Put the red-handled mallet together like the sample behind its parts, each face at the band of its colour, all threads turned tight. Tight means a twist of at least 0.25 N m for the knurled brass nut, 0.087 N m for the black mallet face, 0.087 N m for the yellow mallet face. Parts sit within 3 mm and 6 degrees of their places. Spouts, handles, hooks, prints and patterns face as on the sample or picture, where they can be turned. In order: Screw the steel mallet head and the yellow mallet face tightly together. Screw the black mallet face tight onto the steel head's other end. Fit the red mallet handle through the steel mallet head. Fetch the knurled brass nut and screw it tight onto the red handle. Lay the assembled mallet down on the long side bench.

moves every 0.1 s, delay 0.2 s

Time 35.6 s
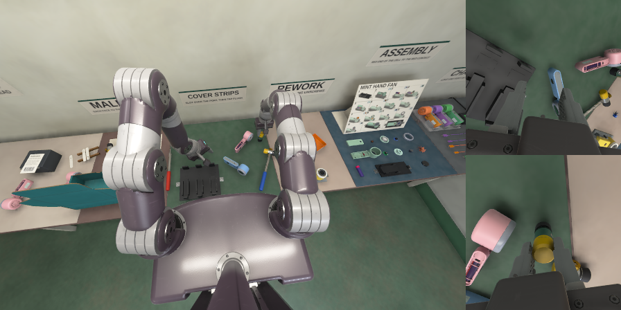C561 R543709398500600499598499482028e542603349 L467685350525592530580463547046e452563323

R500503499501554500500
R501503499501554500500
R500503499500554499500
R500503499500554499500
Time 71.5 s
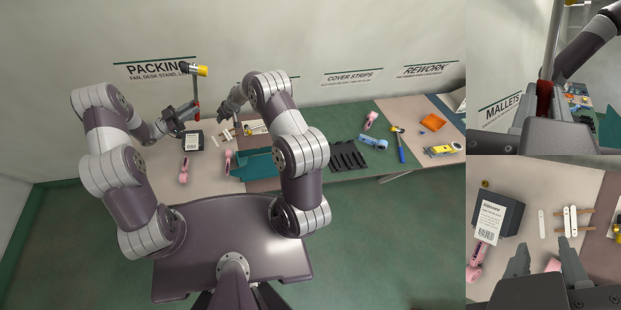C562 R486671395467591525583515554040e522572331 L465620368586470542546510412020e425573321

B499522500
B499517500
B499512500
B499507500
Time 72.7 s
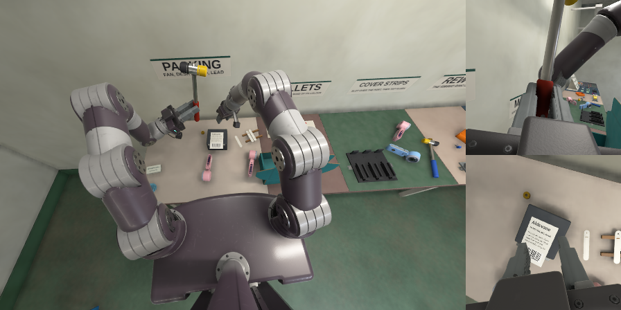C562 R484671395467591525583515554040e514573333 L464620369586470542546510412020e417573321

B525555572
B524552568
B521547562
B518540552
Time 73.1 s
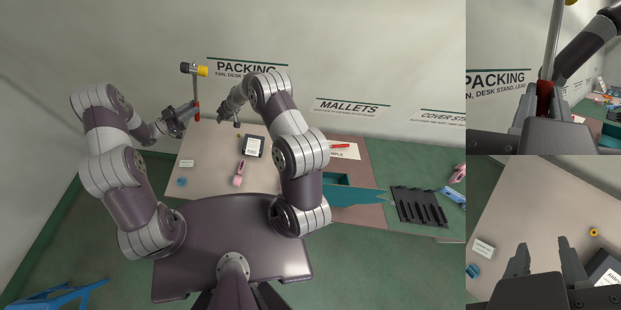C562 R486671394467591525583515554040e522572330 L465620368586470542546510412020e424573320

B514531540
B509519525
B504507511
hold
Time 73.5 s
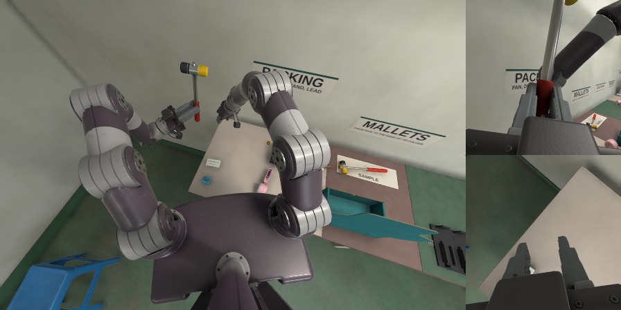C562 R487671394468591525583514554040e523572330 L466620368586470542546509412020e425572320

hold
hold
hold
hold
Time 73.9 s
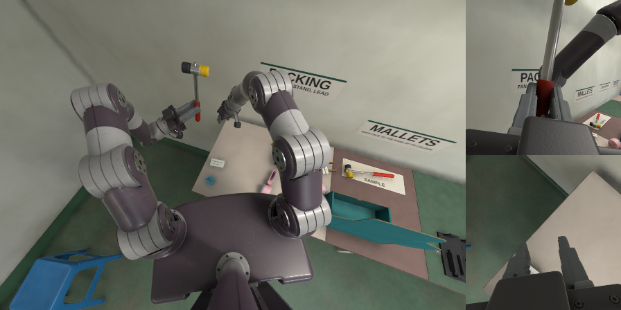C562 R485671395467591526583515554040e520572331 L465619368586471542546510412020e422573321

hold
hold
hold
R516507497499498497500
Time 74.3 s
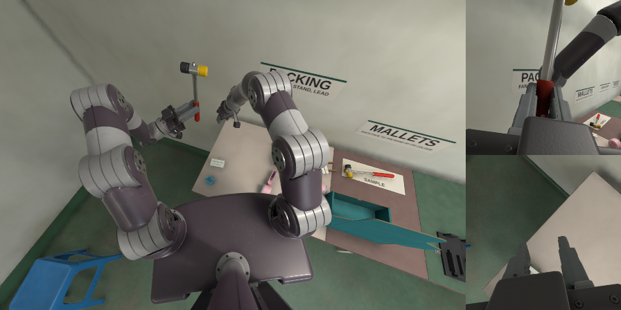C562 R486671395467591525583515554040e522572331 L465620368586470542546510412020e424573321

R531516495497496494500
R542522494496495493500
R546525493496494493500
R548525493496493492500
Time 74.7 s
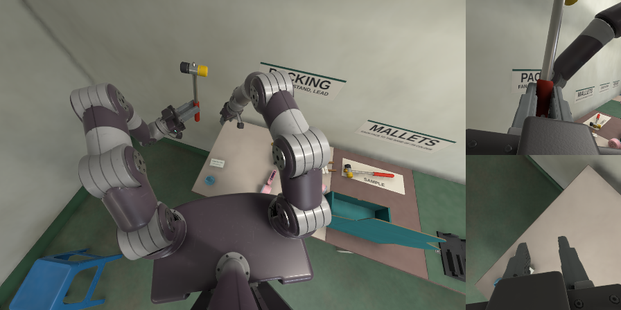C562 R497677394473594521581511557040e526575333 L465620368586470542546510412020e424573321

R549524493496493492500
R549524492496494493500
R548524493496494493500
R548523494496493493500
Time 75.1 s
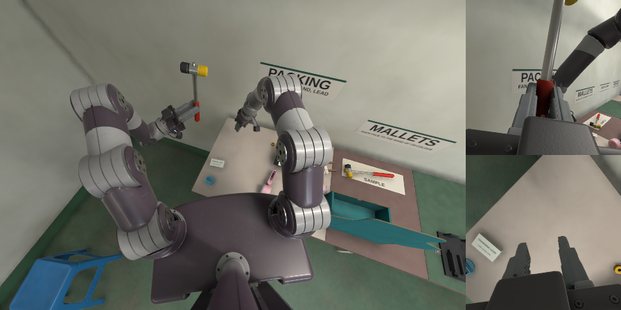C562 R515687391480597513576507564040e534580338 L465620368586470542546510412020e423573321

R549523495496493493500
R549523497497494493500
R549523497497494494500
R549523498497493494500
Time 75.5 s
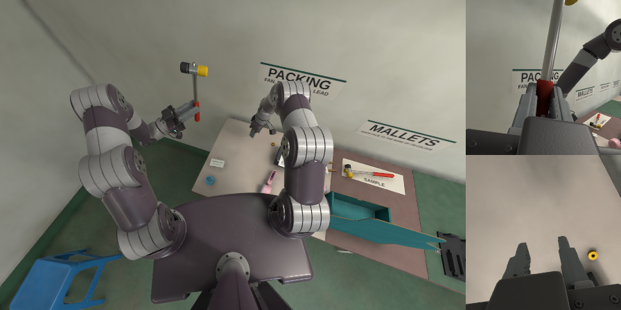C562 R535698389488599505570505571040e543589341 L465620368586470542546510412020e423573321

R548522499498493494500
R543520500499494494500
R536516501500495495500
R521509501500497496500
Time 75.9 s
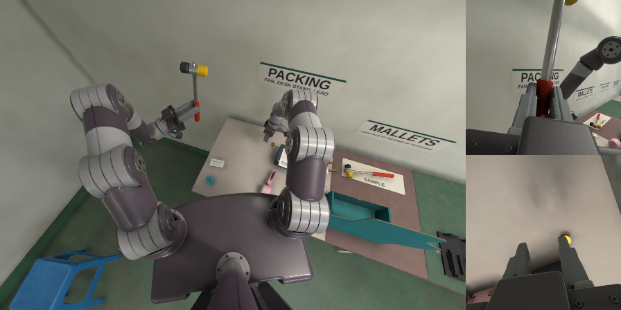C562 R556708388496600500563503578040e553599343 L465620368586470542546510412020e423573321

R507502500
hold
hold
hold
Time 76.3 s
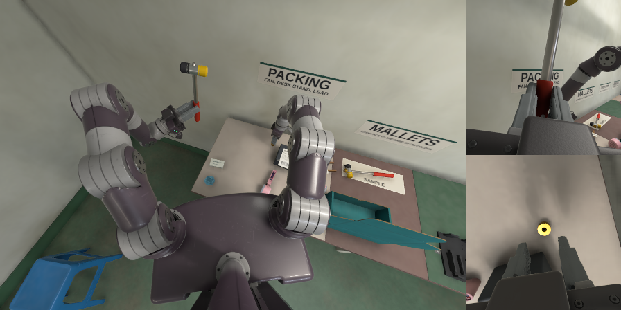C562 R564712389500600499560500580040e555602344 L465620368586470542546510412020e423573321

R500499499
hold
R499499499
hold
hold
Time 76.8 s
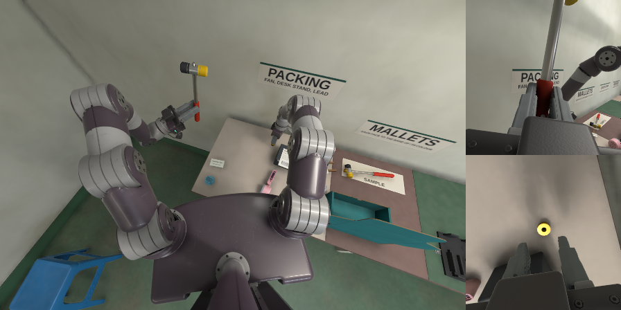C562 R564712389500600499560500580040e555602344 L465620368586470542546510412020e423573321

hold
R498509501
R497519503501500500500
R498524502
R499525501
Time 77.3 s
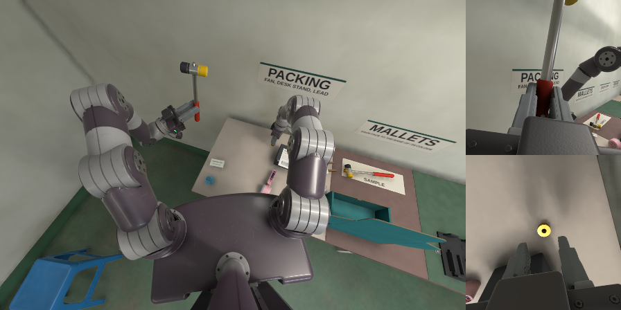C562 R563715389500600499560500580040e555606344 L465620368586470542546510412020e423573321

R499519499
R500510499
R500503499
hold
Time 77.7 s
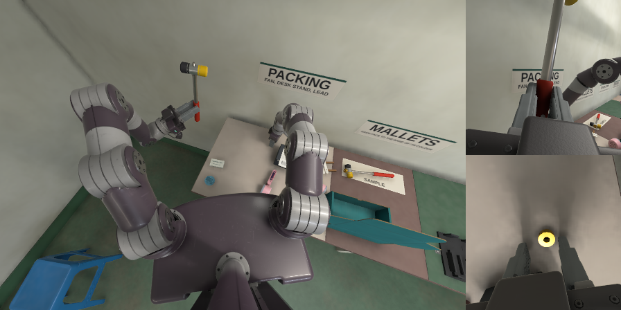C562 R563724390500600500560500580040e555615344 L465620368586470542546510412020e423573321

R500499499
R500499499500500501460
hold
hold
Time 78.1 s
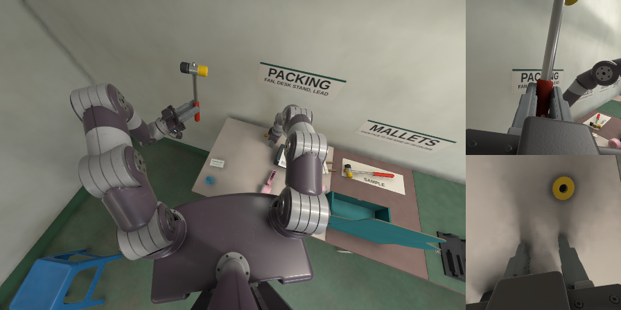C562 R563725390500600500560500580040e555615344 L465620368586470542546510412020e423573321

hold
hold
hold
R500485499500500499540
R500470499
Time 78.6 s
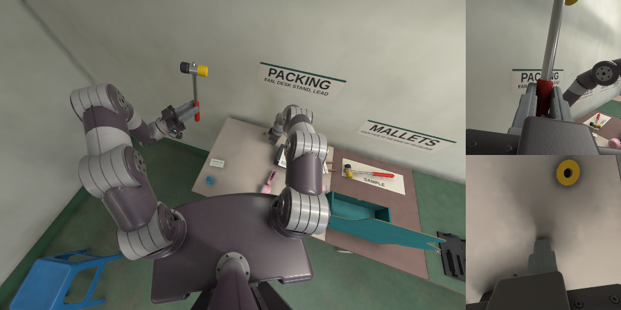C562 R563725390499600500560500580000e555615344 L465620368586470542546510412020e423573321

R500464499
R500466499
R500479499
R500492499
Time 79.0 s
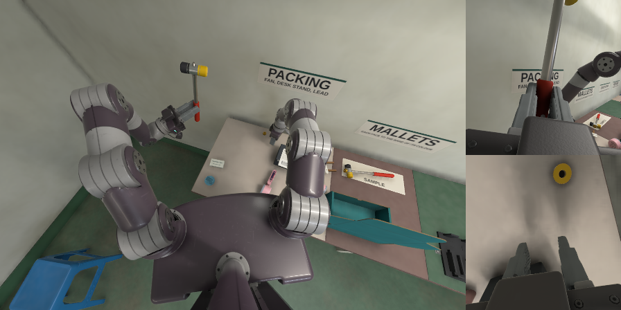C562 R563713390500600501560499580040e555602344 L465620368586470542546510412020e423573321

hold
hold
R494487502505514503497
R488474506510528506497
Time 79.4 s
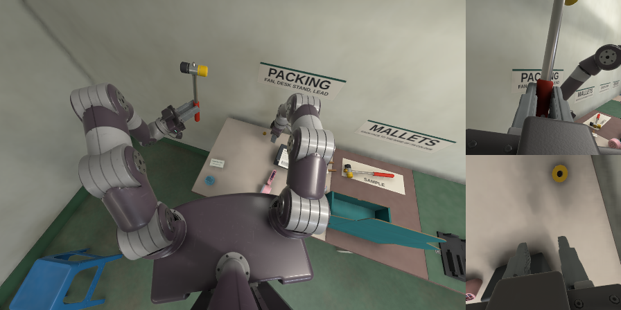C562 R563710390500600500560500580040e555601344 L465620368586470542546510412020e423573321

R486468508513537508500
R487468510515540508500
R489471512518533504500
R491476512520522499500
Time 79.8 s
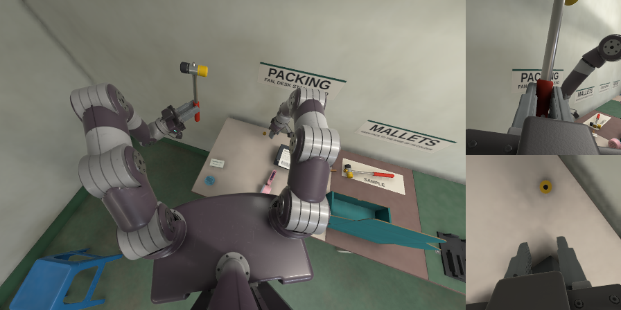C562 R558699393495598517588496547037e553587339 L465620368586470542546510412020e423573321

R492486510521510493500
R492496510521503490500
R491508511519510492500
R491518511515523497500
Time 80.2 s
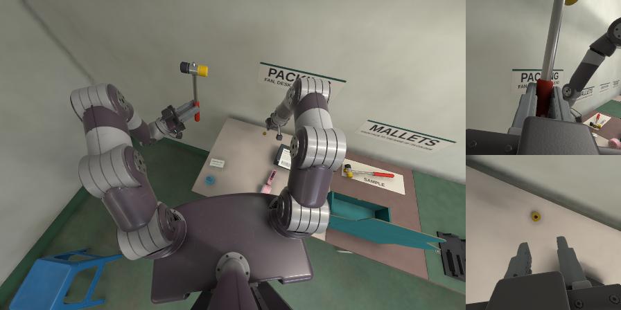C562 R554691399507589546597483518037e547580338 L465620369586470542546510412020e423573321

R492526509510534505500
R492531507507540512500
R492533506505538514500
R492531506504531513500
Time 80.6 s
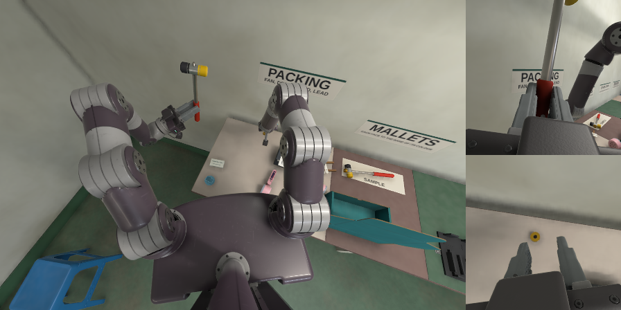C562 R551700403527579555596484476037e536593343 L465620368586470542546510412020e424573321

R495520503503518508500
R498507500501506503500
hold
R500499499
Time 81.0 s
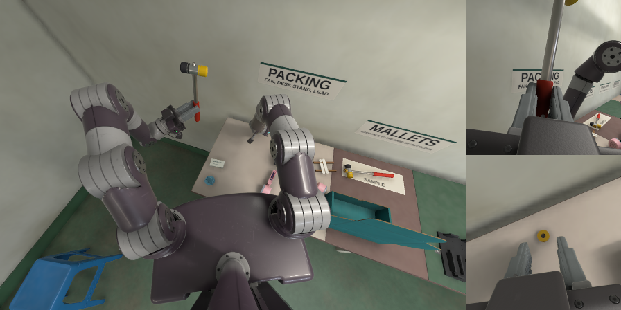C562 R548711405535581547581499441037e532603345 L465620368586470542546510412020e424573321

R500500501
R503508505501500501500
R507517509
R509523512
